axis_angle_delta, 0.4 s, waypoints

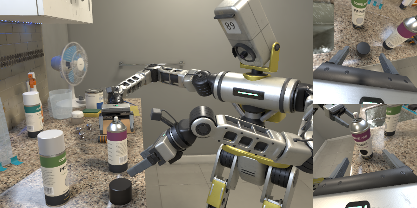R 454 -345 114, 59 70 -41, 76 -64 0, 101. L 593 -89 123, 33 -70 -63, -91 -42 0, 90. Camera 1041 359 464, -73 -63 -27, -66 76 0

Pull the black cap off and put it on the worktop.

done
